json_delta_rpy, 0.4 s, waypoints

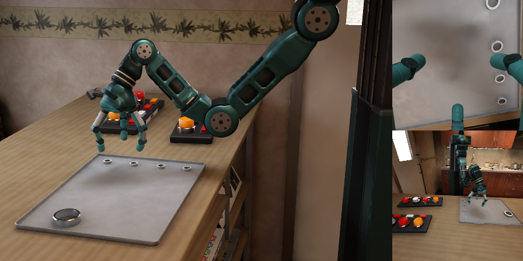R 567 6 942, 0 -1 -100, -86 -50 0, 94, tips 0 -55 153, 48 28 152, -48 28 152. Base. Camera 390 1317 1405, -1 -95 -31, -100 2 -1

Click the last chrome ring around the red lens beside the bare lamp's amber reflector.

{"arm": {"position": {"x": 55.9, "y": 144.2, "z": -6.0}, "rotation": {"roll": 0.3, "pitch": 0.1, "yaw": 9.1}, "thumb": {"thumb_x": 0.0, "thumb_y": -0.3, "thumb_z": 0.0}, "index": {"index_x": 0.6, "index_y": -0.3, "index_z": 0.0}, "middle": {"middle_x": -0.4, "middle_y": 0.0, "middle_z": 0.0}}, "base": {"forward": -0.1, "left": 0.0, "turn_left": 0.0}}
